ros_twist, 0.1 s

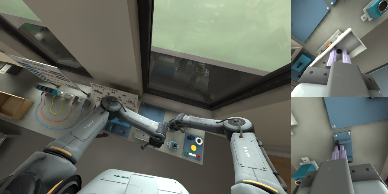R 311 -202 16, 0 0 -100, 99 -15 0, 5. L 194 -56 146, 0 0 -100, -89 -46 0, 20. Base. Head 8 69. Camera 215 8 967, 36 5 -93, 14 -99 0

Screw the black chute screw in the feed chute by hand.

right_twist: {linear: {x: 0.000, y: 0.000, z: 0.000}, angular: {x: 0.00, y: 0.00, z: 0.00}}
right_gripper: {position: 0.000}
left_twist: {linear: {x: 0.001, y: 0.000, z: -0.006}, angular: {x: 0.00, y: 0.01, z: 0.38}}
left_gripper: {position: 0.020}
cmd_vel: {linear: {x: 0.000, y: 0.000}, angular: {z: 0.00}}
head: {pan: 0.00, tilt: 0.00}
